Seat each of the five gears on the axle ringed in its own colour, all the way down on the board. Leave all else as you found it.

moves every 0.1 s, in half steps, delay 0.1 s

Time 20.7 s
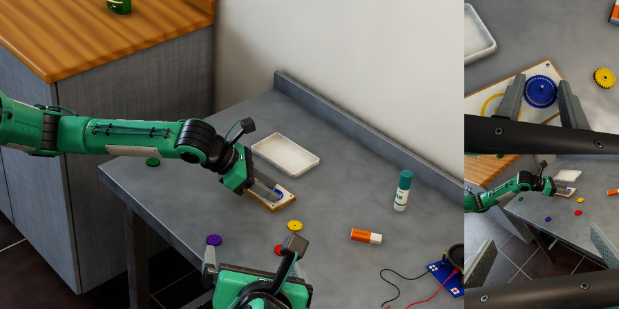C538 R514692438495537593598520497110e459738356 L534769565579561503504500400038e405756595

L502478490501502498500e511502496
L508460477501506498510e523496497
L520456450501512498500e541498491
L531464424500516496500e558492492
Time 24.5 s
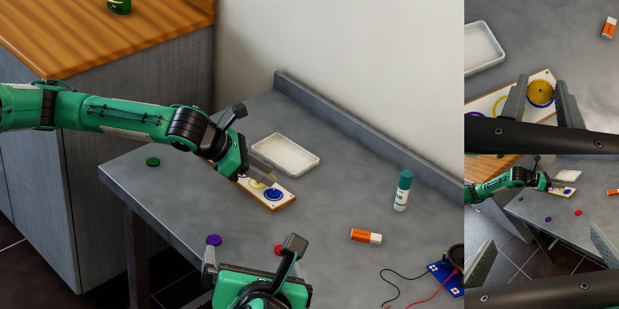C538 R514692438495537593598520497110e459738356 L529760570581558507509500400031e401742605

L479516533503492499500
L489514515
L497510503
hold
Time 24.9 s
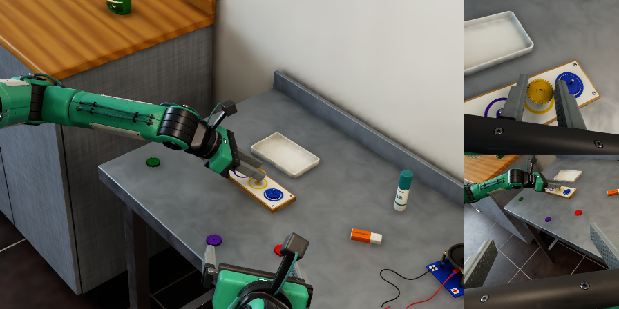C538 R514692438495537593598520497110e459738356 L526764575581558510512501401031e397742606

hold
hold
L497500497
L497504497
L499504497
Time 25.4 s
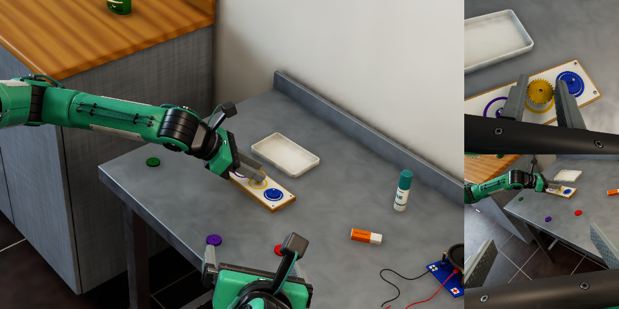C538 R514692438495537593598520497110e459738356 L526765574581558510512501401031e397742606

L499504497
hold
L496502498
L498504499
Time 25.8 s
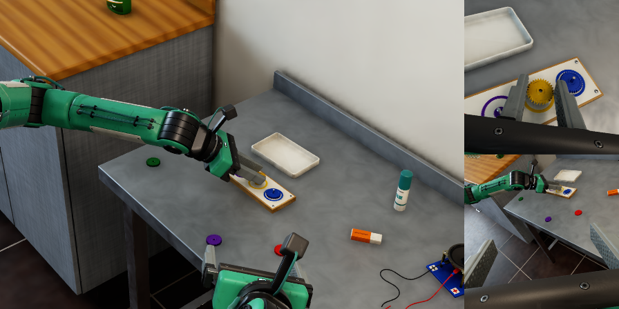C538 R514692438495537593598520497110e459738356 L526766574581558511512501401031e396743605

L498506499
L498506499
L499508497e501512492
L498506499e501512492
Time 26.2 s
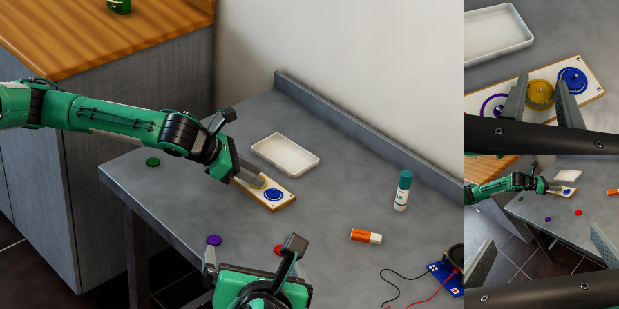C538 R514692438495537593598520497110e459738356 L526768574581558510512501401031e396744604

L498506499
L498504499
hold
hold
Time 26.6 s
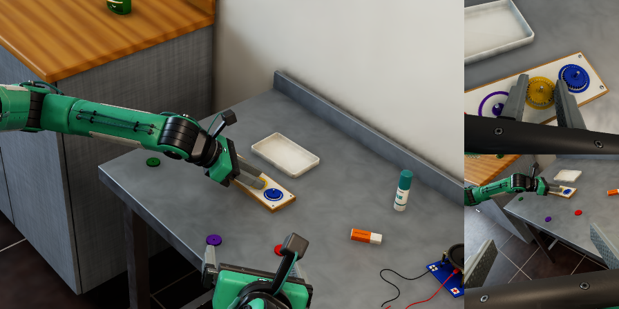C538 R514692438495537593598520497110e459738356 L526769574581558510512500401031e396745604

L498498499500500500510
L498498499500500500507
hold
hold
hold
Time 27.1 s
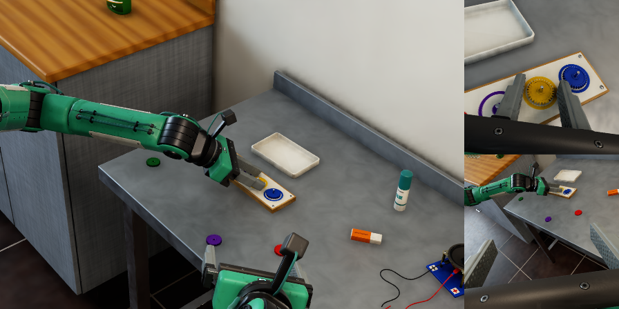C538 R514692438495537593598520497110e459738356 L526769574581558510512500401038e396745604

hold
L494478489500502500500
L485460474499506502510
L470454448501510503500e504482511
L458462425501514503500e500492504
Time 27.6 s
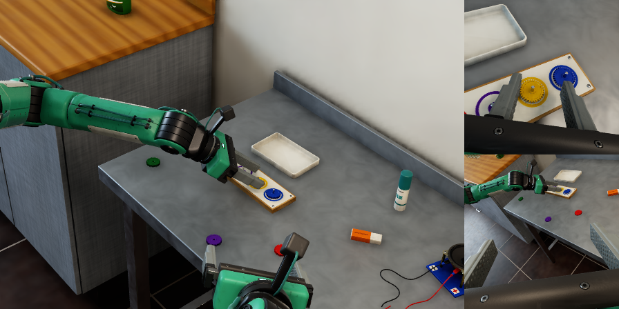C538 R514692438495537593598520497110e459738356 L523763569581559507508500400048e396742606

L451472411499518502500e499496502
L450484409499520502500
L450492409501520503500e502506496
L450498409501518503500e507516490
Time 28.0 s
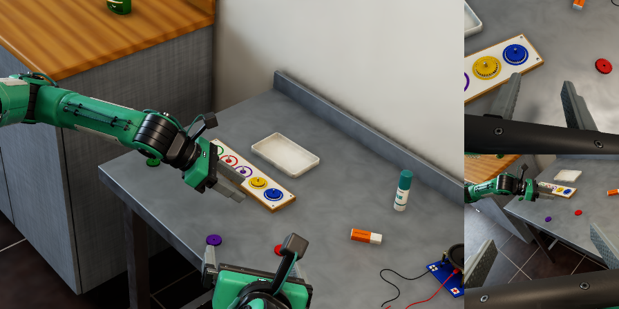C538 R514692438495537593598520497110e459738356 L513759549580560496494501400048e395742606

L452506410499516502500e506526485
L455512417499514502500e506530481
L465516439499510502500e502528481
L478518464500506500500e497522486
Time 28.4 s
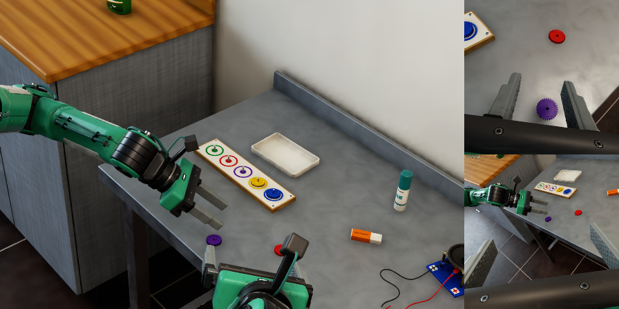C538 R514692438495537593598520497110e459738356 L503762531578561487484500401048e396747602

L489516484500504500500e496514489
L496510494e498506495
hold
hold
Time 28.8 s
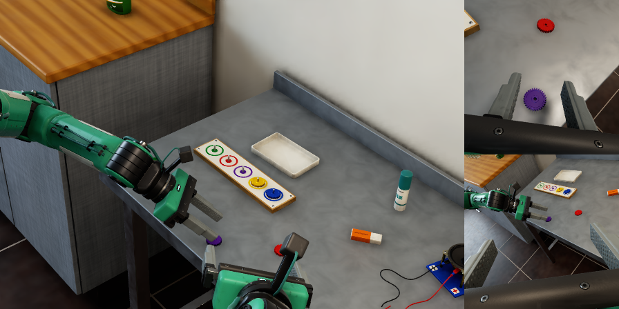C538 R514692438495537593598520497110e459738356 L502765530578561486482500402048e395749601

hold
L498514504
L496528505
L495530502
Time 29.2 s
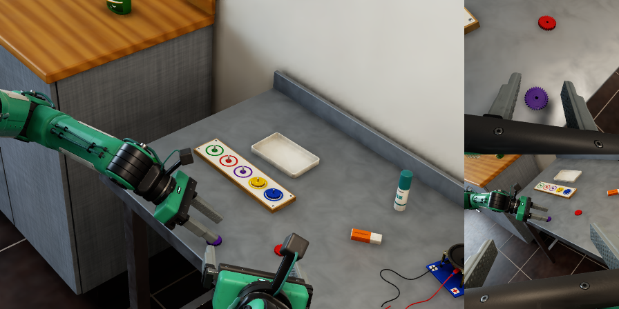C538 R514692438495537593598520497110e459738356 L502769531578562486482500402048e393749601

L497524501
L498516499
L498508499
L498502499
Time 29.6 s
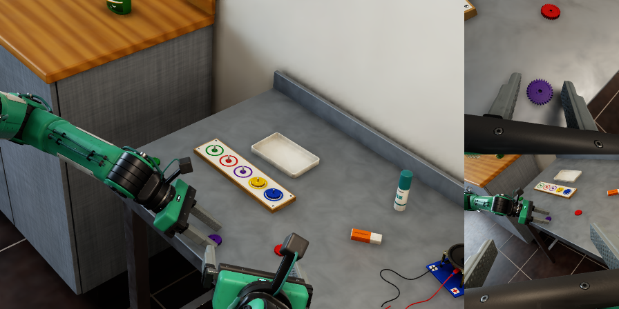C538 R514692438495537593598520497110e459738356 L502772531578561486483500402048e392750600

hold
L498498499500500500474
hold
hold
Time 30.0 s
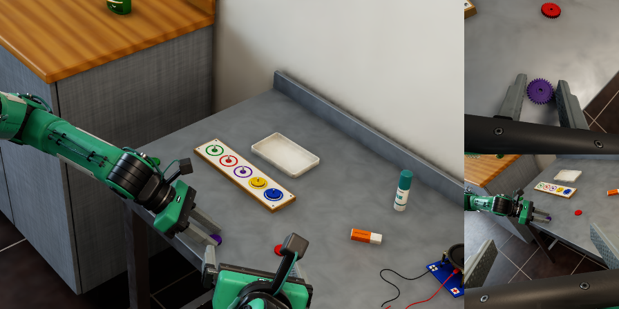C538 R514692438495537593598520497110e459738356 L502772531578562486483500402031e391750600

hold
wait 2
L499480506500498500500e504500500
L503462519500494500500
L511456544500490500500
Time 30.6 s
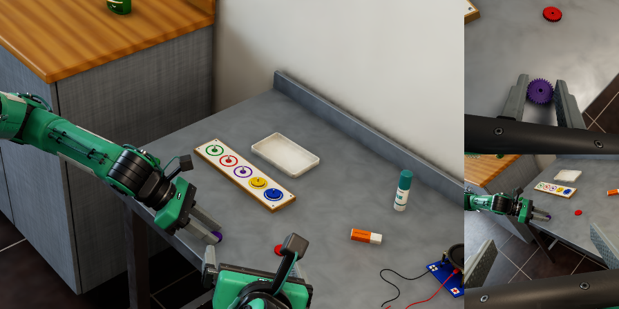C538 R514692438495537593598520497110e459738356 L503767534578562489485500401031e392749601

L520456570500486500500e503460528
L524466585500482500500e496464524
L527476590500480500500e495470517
L526482592500478500500e494478513
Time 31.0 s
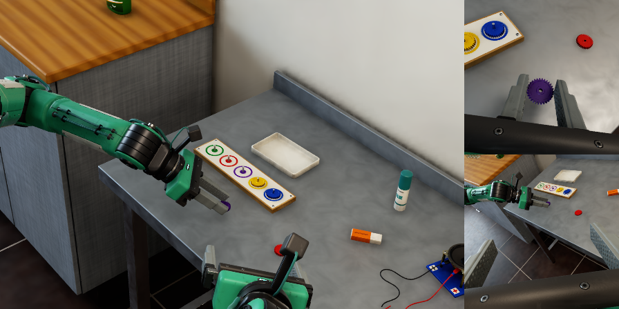C538 R514692438495537593598520497110e459738356 L508761550578562497497500400031e391741607

L526486592501478498500e494486508
L526494592503478499500e498490506
L524498591502480501500e500492504
L524504586500482500500e498494504
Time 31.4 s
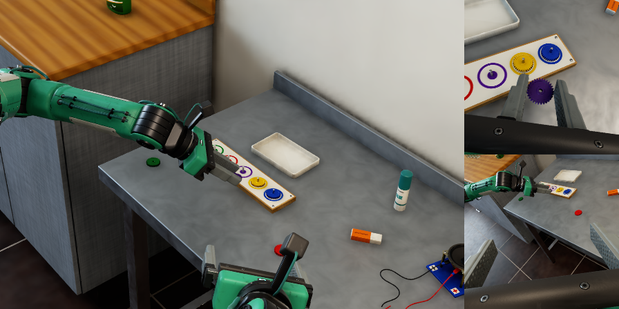C538 R514692438495537593598520497110e459738356 L515760573578562511514500401031e390738608

L521508577501486498500e501496503
L514512554503490499500e502500501
L508514532e502506496
L503510514500498500500
